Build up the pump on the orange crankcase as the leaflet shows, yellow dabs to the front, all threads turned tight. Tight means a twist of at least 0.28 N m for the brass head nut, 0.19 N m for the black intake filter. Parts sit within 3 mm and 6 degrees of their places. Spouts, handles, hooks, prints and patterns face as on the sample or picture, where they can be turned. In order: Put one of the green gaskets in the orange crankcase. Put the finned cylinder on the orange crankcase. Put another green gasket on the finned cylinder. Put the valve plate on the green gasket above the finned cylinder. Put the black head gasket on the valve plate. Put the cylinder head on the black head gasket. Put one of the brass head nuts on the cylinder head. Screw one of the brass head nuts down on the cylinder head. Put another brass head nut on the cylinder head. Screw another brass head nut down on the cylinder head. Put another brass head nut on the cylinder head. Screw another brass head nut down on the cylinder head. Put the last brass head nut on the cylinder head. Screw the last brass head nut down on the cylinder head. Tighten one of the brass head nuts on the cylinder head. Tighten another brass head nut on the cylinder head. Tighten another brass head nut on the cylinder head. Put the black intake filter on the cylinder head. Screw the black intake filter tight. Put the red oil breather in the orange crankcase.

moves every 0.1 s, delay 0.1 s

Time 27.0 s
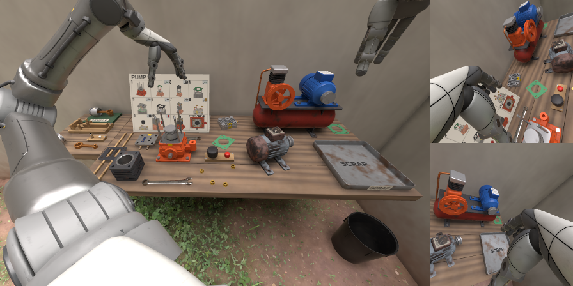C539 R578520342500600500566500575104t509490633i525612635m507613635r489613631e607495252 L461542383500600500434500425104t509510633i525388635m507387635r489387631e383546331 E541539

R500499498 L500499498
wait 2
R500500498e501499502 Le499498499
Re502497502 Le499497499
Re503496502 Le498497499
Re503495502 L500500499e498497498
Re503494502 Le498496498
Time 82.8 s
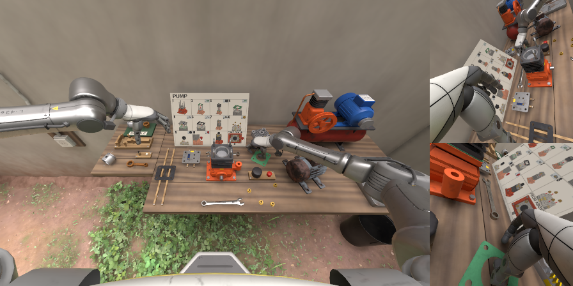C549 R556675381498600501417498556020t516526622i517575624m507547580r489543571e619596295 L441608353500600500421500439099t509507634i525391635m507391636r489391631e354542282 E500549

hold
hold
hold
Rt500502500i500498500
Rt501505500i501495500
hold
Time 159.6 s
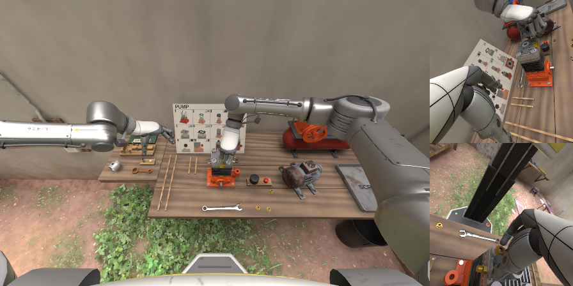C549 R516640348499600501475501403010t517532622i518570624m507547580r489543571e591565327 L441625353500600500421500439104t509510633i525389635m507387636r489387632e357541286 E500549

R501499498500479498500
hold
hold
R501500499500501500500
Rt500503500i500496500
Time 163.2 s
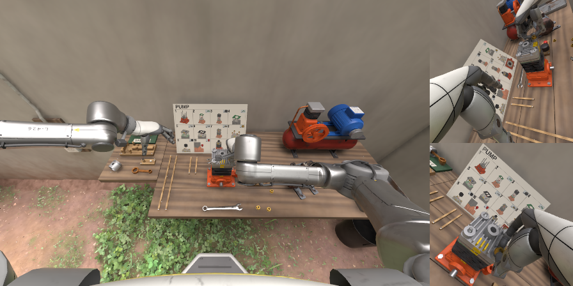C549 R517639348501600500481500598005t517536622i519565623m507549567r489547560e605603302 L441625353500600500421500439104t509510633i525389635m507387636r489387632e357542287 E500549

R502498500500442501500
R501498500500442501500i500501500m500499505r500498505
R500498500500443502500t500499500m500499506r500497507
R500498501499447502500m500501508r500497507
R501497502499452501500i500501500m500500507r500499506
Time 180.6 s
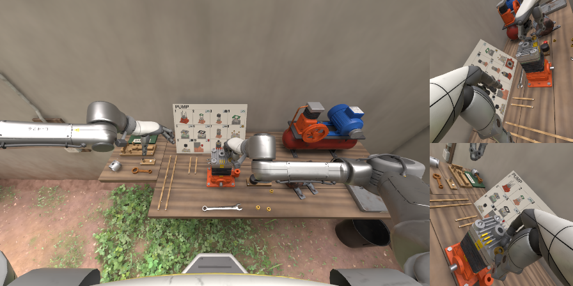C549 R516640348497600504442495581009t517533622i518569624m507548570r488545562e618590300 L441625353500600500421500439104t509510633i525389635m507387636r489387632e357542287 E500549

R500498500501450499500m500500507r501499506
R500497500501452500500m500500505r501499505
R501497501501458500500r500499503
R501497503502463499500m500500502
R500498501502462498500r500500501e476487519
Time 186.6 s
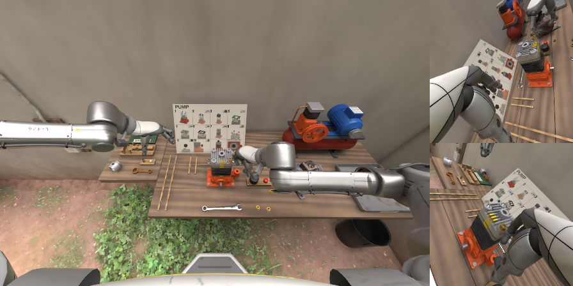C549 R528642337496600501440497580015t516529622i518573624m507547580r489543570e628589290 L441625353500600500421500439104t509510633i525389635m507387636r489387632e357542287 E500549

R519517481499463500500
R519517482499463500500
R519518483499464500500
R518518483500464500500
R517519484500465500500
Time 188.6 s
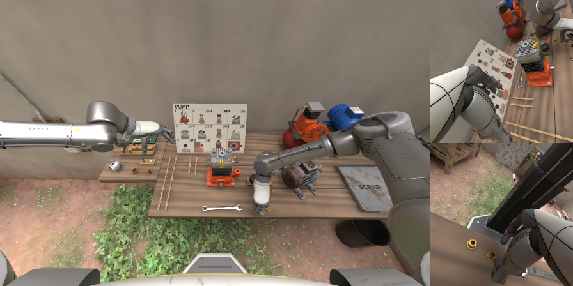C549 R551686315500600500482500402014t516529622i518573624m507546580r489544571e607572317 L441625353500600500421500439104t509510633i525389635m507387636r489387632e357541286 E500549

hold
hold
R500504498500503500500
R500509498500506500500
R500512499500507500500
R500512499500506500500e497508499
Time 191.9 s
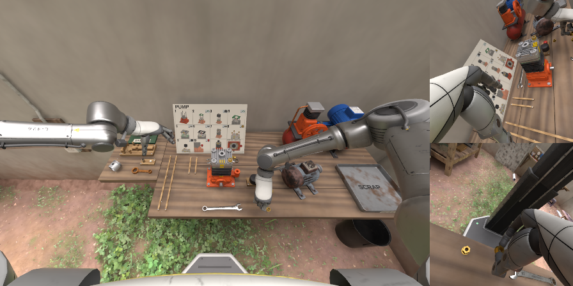C549 R551671315500600501480501402002t517537622i519565624m507547570r489545562e610563317 L441625353500600500421500439104t509510633i525389635m507387636r489387632e357541287 E500549

R489444509499496500500t500508497r500501499e497465505
R483447514499496500500t500508497m500501499r500501499
R477451520499496499500t500508497
R471457525500496499500t500508497
R466464530500496500500t500508497e467486518
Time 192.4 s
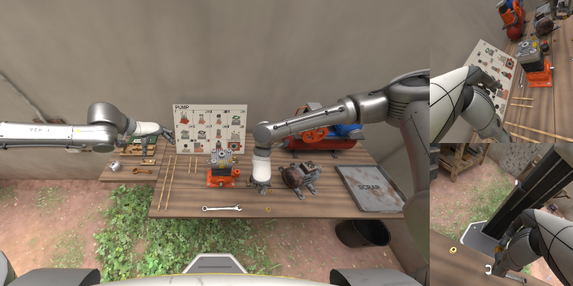C549 R543645322501600501487501401003t517537622i519565624m507549568r489546560e608546320 L441626353500600500421500439104t509510633i525389635m507387636r489387632e357542287 E500549

R462473534499496500500t500508497e460493520
R459480536499496500500t500508497e455498520
R458486537500496500500t500508497e452503519
R457491537501496500500t500508497e449507517
R457494538501496500500t500508497e446512515
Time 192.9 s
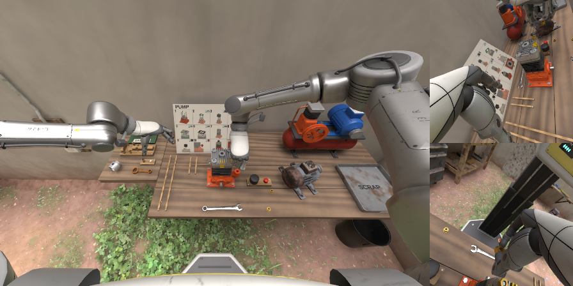C549 R523634340501600500494500400003t517537622i519565624m507549568r489546560e589542329 L441625353500600500421500439104t509510633i525389635m507387636r489387632e357542286 E500549

R458495537501496500500t500508497e445515513
R459497537501496501500t500508497e443515508
R462501534501496500500t500508497e442517504
R470505528501497500500t500508497e447517501
R481510518501498500500t500508497
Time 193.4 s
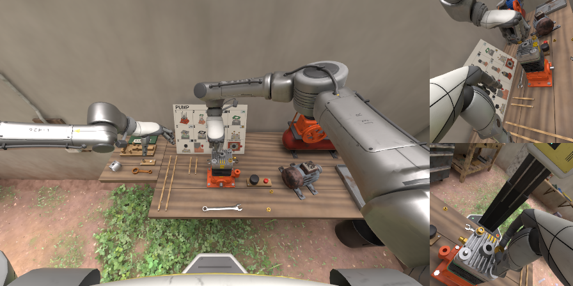C549 R502633359501600499501499400003t517537622i519565624m507549568r489546560e562549334 L441626353500600500421500439104t509510633i525389635m507387636r489387632e357542286 E500549

R491510509t500508497
Rt500508497
Rt499508497
Rt499508497
R501499499501499500500t499508497
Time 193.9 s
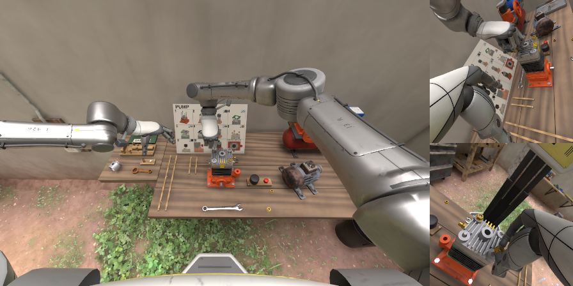C549 R498635363500600500502500400003t517537622i519565624m507549568r489546560e552553334 L441625353500600500421500439104t509510633i525389635m507387636r489387632e357542286 E500549

Rt499508497
Rt499508497
Rt499508497e500509499
Rt499508497e505519498
Rt499508497e507529497
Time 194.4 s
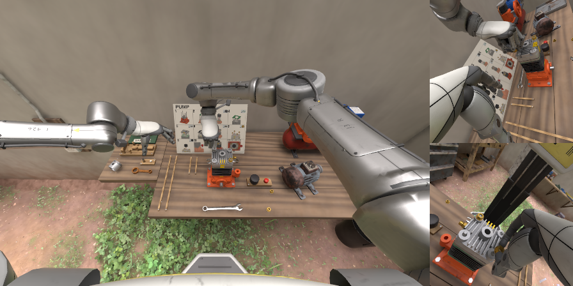C549 R498635363501600500503500400003t517537622i519565624m507549568r489546560e552553334 L441625353500600500421500439104t509510633i525389635m507387636r489387632e358542286 E500549

Rt499508497e506534495
R501500498t499508497e501534495
Rt499508497i502492496e499533493
Rt499508497e496531493
Rt499508497
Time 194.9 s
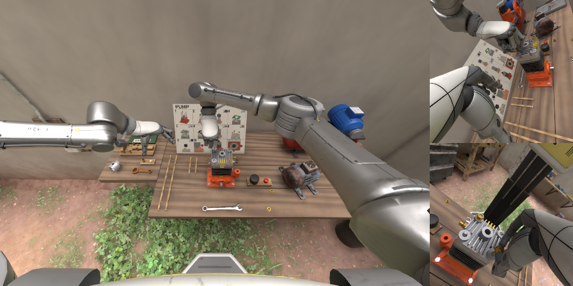C549 R498635363500600500503500400003t517537622i519565624m507549568r489546560e556568332 L441625353500600500421500439104t509510633i525389635m507387636r489387632e357542286 E500549

Rt499508497
Rt499508497
Rt499508497
Rt499508497
R502500499t499511496i501489495m500500501r500500501
R502504499t500517493i503483491
R503507499499500501500t500519492i503481489
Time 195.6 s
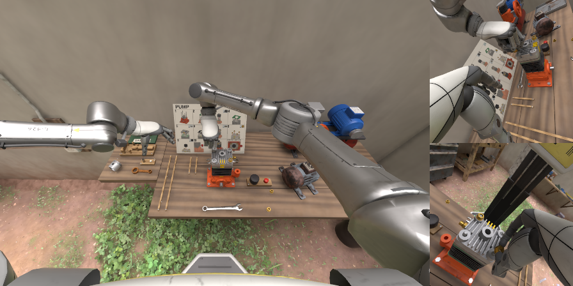C549 R498636363501600500503500400003t517537622i519564624m507549568r489546560e556573331 L441625353500600500421500439104t509510633i525389635m507387636r489387632e357541286 E500549

R503507499t501519492e495498500
R502504499t500520492i499481489m500500499r500500499e494494502
R501502499t501520492e494493502
R501502498t501520492e495495501
R502502499t502520491e495495501
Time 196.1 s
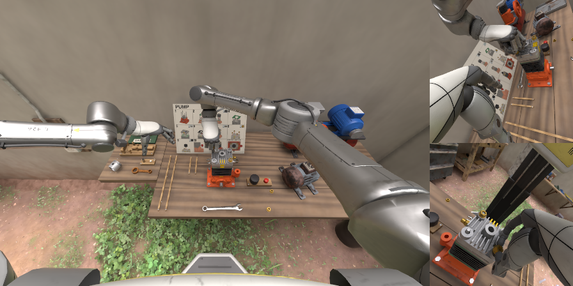C549 R498639363500600499503499400003t517537623i523564624m507549568r489546560e555572331 L441625353500600500421500439104t509510633i525389635m507387636r489387632e357542286 E500549

R501503499t502520491e495496500
Rt502520491e495498500
Rt502519492
Rt502519492
Rt502519492
Rt502520492
R500502498
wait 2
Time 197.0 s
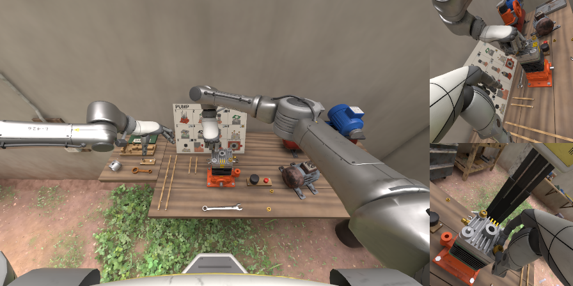C549 R498639364500600499503499400003t518538622i523564624m507549568r489546560e555569332 L441625353500600500421500439104t509510633i525389635m507387636r489387632e357541287 E500549

R500501499
R501500499
hold
hold
hold
R501500499500507500500
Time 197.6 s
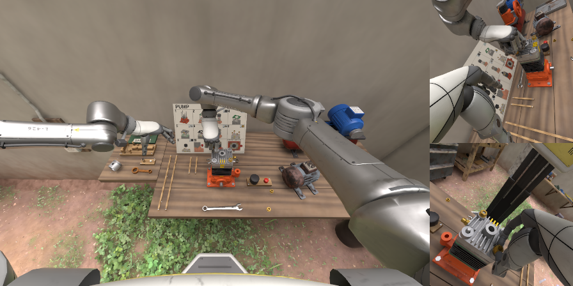C549 R498639364500600499503499400002t518538622i523564624m507549568r489546560e555569332 L441625353500600500421500439104t509510633i525389635m507387636r489387632e357541286 E500549

R501500499500516500500
R502500499500533500500
R503500499500547500500e544507496
R504500499500555501500t505520492
R504501499500556501500t505520492
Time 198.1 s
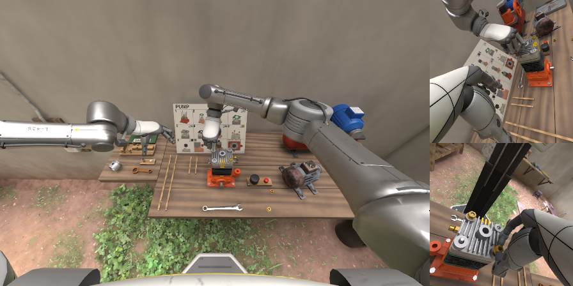C549 R499639364501600500463500407002t518538622i523564624m507549568r489546560e566571331 L441625353500600500421500439104t509510633i525389635m507387636r489387632e358541286 E500549

R503501498500557501500t506520492e557505486
R502501499500557501500t506520492
R502501499500556501500t506520492
R502502498500554501500t506520491e540508481
R502502497501552501500t506520491e529521480
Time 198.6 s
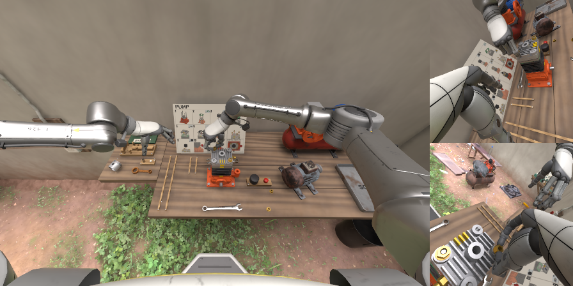C549 R499639364501600499402501480002t518538623i523564624m507549568r489546560e593572324 L441625353500600500421500439104t509510633i525389635m507387636r489387632e357541287 E500549

R501501496501551501500t507520491
R501501496501553501500t507520492
R500501496501555501500t507520492
R500501497501557501500t507520492
R500501498501557500500t508520492
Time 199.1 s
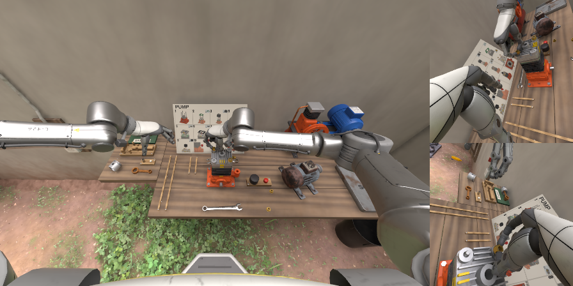C549 R499639363500600499425501566002t518538622i523564624m507549568r489546560e601588314 L441625353500600500421500439104t509510633i525389635m507387636r489387632e357542287 E500549

R499501498501557499500t508520491
R499501498501556499500t508520491i499480489
R500501498501541499500t508520491
R501501498500520499500t509520491
Rt509520491
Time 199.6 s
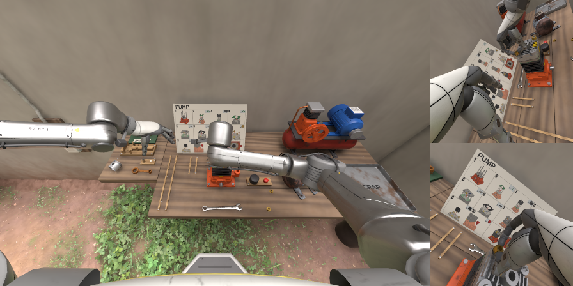C549 R499639363498600500506501600002t518538622i522564624m507549568r489546560e582607311 L441625353500600500421500439104t509510633i525389635m507387636r489387632e358542287 E500549

R502501498500501499500t509520491i501480489
Rt509520491i501481489
Rt508518492i502482490
Rt504508497i502492496
R500500499500499499500t500499500i502499500
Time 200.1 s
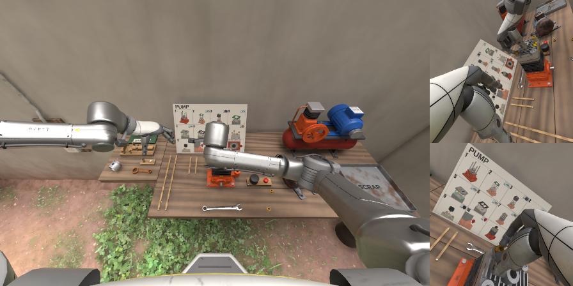C549 R499639363499600500511501599003t518538622i519565624m507549568r489546560e580608311 L441625353500600500421500439104t509510633i525389635m507387636r489387632e357542287 E500549

R499497499500497499500i499500500e501494505
R500494499500494499500t500498500i501501500
R501495499500480500500
R502497500500462500500t500498500i500502499
R502499500500450501500t499495500i499505499m500499502r500499502e545471502
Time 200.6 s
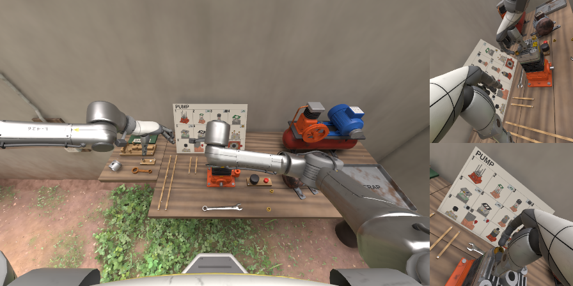C549 R499638363501600499499501600005t517536622i521566624m507549568r489546560e583605312 L441625353500600500421500439104t509510633i525389635m507387636r489387632e358541286 E500549

R502498500500446501500i498504500m500499506r500499505
R502498500499445501500i498502500m500498508r500498508
R501498500499445502500i498500500m500499508r500498507
R500498501499446502500m499500506r500499505
R501498501499447502500i499499500r500500503
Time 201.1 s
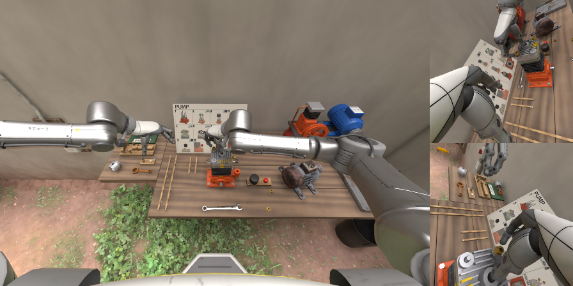C549 R499639363502600500419502559011t517532622i519571624m507547576r489544568e600587315 L441625353500600500421500439104t509510633i525389635m507387636r489387632e357541287 E500549

R501498501499448501500m500500502r500500502
R500497501499448501500
R498497499499447501500m500500501
R498498498499446501500
R499500497499445501500
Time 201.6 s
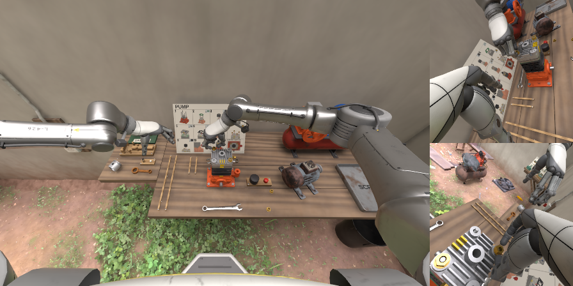C549 R499639364502600501404502472011t517531622i518570624m507547580r489544571e592570325 L441625353500600500421500439104t509510633i525389635m507387636r489387632e357541286 E500549

R499500498499444500500
R499500498499444500500
R499500497499445499500e434494509
R500500497499456499500
R501499498499476499500
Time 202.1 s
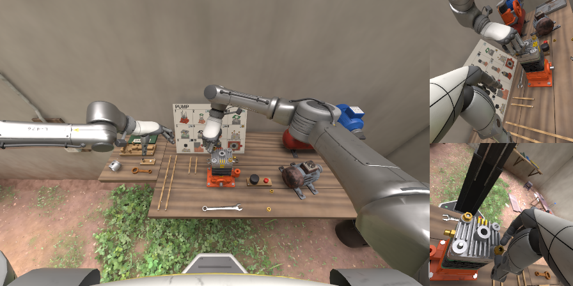C549 R498640363499600500468500405011t517531622i518570624m507547580r489544571e565571331 L441625353500600500421500439104t509510633i525389635m507387636r489387632e357541286 E500549

R502499498
hold
hold
hold
R500499499501502499500t500502500i500498500
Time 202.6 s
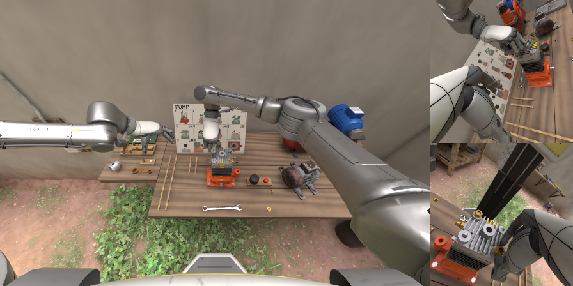C549 R498640363500600499489499401011t517531622i518570624m507547580r489544571e558570332 L441625353500600500421500439104t509510633i525389635m507387636r489387632e357542286 E500549

R500499499501504499500t501505500i501495500
R501499499501506500500t501505500
R502499498500511500500t501505500i501495500
R503499499500527500500t501505500i500495500
R502500499501543500500t500501500i500499500e541504496
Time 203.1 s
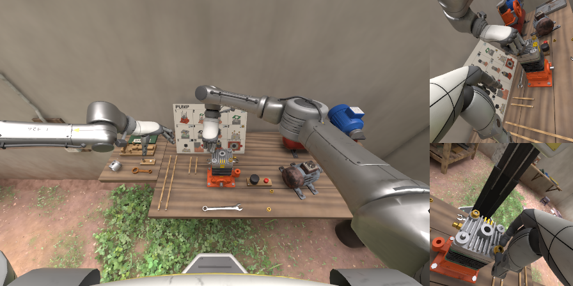C549 R498640363501600500480500402004t517536622i519566624m507547580r489544571e561570332 L441625353500600500421500439104t509510633i525389635m507387636r489387632e357541286 E500549

R503500499501552501500t501506498i501494497m500500499r500500499
R503499499501554501500t501511496i502489494m500500497r500500497
R503499499501555501500t501515494i502485492m500500496e554501486
R503499499501555501500t501515494i502486493r500500497
R503500499501553502500t502516494i503485493m500500497r500500497
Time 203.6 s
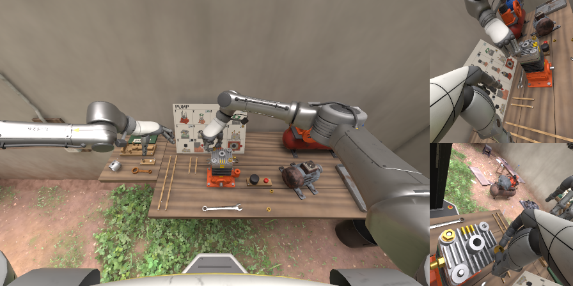C549 R498640364503600500413502451002t517537623i518564624m507547577r489544568e585571327 L441625353500600500421500439104t509510633i525389635m507387636r489387632e357541286 E500549

R503500498501552502500t502516494m500500497r500500497e534516481
R502499497501551502500t501516494m500500497r500500497e524534478
R501500497501551501500t501515494m500500497r500501497
R501500497501552501500t501515494m500500497r500501497
R500500497501553501500t501515493m500500497
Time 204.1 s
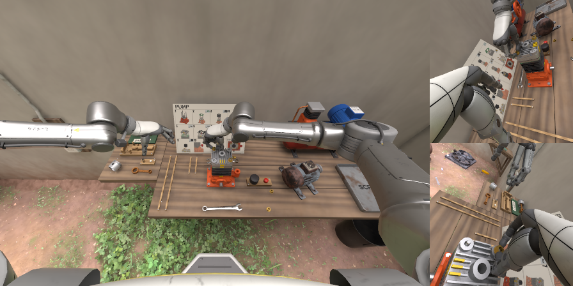C549 R499640364502600499408502539002t517538623i519565624m507547572r489544564e601581317 L441625353500600500421500439104t509510633i525389635m507387636r489387632e357541286 E500549

R500500497501554501500t501515494m500501497r500501498
R500500497501555500500t501515494
R499500497501555500500t501515494m500501498r500501499
R499499497501553499500t501515494m500501499r499501499e452524502
R499499498501537499500t501515494
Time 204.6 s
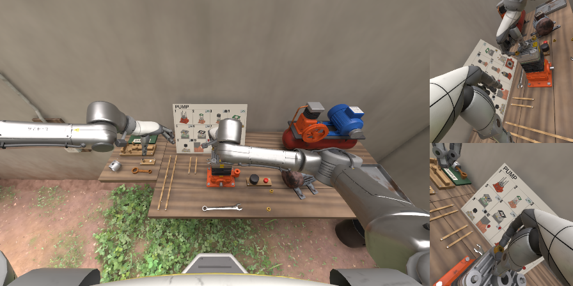C549 R499640363500600499478501598003t517537623i519565624m507548568r489546561e589602311 L441625353500600500421500439104t509510633i525389635m507387636r489387632e357541287 E500549

R499499498501517499500t501515494
Rt501516493
Rt501515494
Rt501513495i502487493
R499499499500500499500t501506498i501494497
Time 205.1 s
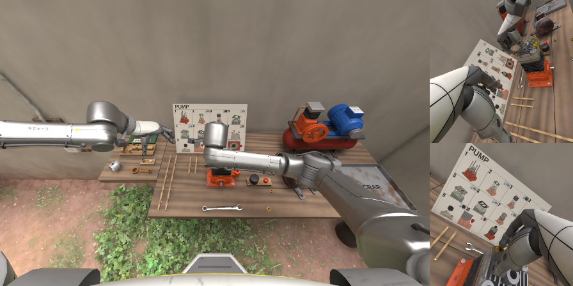C549 R499640363500600500511500599003t517537623i519565624m507549568r488546560e580606312 L441625353500600500421500439104t509510633i525389635m507387636r489387632e357541287 E500549

R499499499499499498500t500499500i501500500
R499497499499497499500i500501500
R500495499500494499500t500499500i500501500
R501495500500478500500t500499500i500501500e522485503
R502497500499458501500t500497500i500502500e540475503
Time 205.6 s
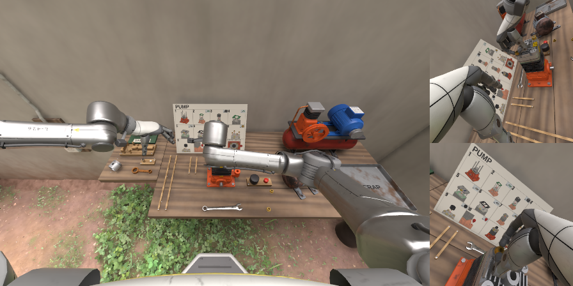C549 R499639363502600499507501600005t517536623i519566625m507549568r488546560e580605313 L441625353500600500421500439104t509510633i525389635m507387636r489387632e357541286 E500549

R503499500498446501500t499495500i499505500m500499502r500499502
R503499499498443501500i499503499m500499506r500499506
R501498500499442502500m500500506
R500498500499442502500m500500507r501499506
R500499500498444502500m500500506r501499505
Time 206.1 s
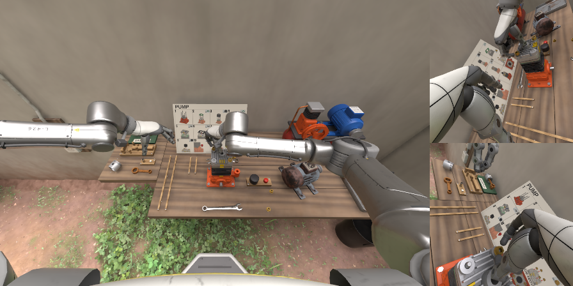C549 R499639363504600499428504570011t517532623i518570624m507548573r488545565e598589315 L441625353500600500421500439104t509510633i525389635m507387636r489387632e357541287 E500549

R501498501498447502500t500500499m500500502r501498505
R501497501498448502500m500500502r500499503
R500497500498446501500m500500502
R498497499498444501500
R498499498497443501500m500500502
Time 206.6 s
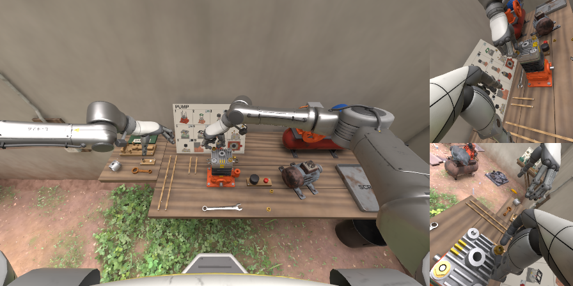C549 R499639364504600500402503482011t517531622i518570624m507547578r489543571e593570325 L441625353500600500421500439104t509510633i525389635m507387636r489387632e357541286 E500549

R499500497497442501500
R499500497498442501500
R499500497498442500500e431495509
R500500497498442499500
R500500497499454499500
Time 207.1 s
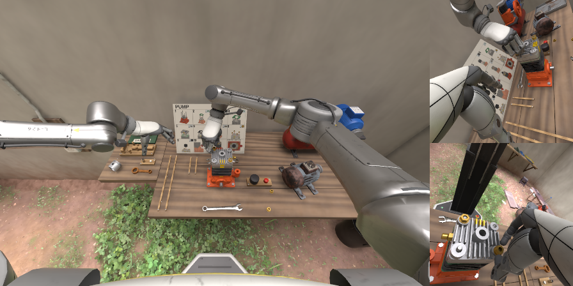C549 R498640363501600499462500407011t517531622i518570624m507547580r489543571e566571331 L441625353500600500421500439104t509510633i525389635m507387636r489387632e357541286 E500549

R501499498499476499500
R502499498500493499500
R503499499
hold
Rt500503500i500497500
